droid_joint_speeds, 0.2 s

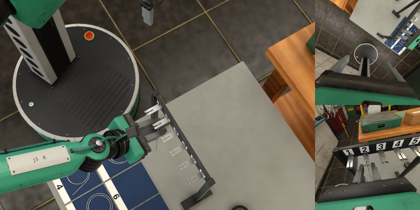R joints -60 124 39 121 -4 7 -90, 548 -154 1074, 35 78 -51, 91 -40 1, 22. L joints 121 25 -84 109 -57 98 -92, 423 36 1311, 0 0 -100, 0 -100 0, 110. Torso joints 706. Camera 705 -417 2188, -16 27 -95, 81 58 2

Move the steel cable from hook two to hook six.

[-0.02, 0.02, 0.02, -0.02, 0.01, -0.01, 0.01, 0.80, 0.00, 0.00, 0.00, 0.00, 0.00, 0.00, 0.00, 0.00, 0.000]
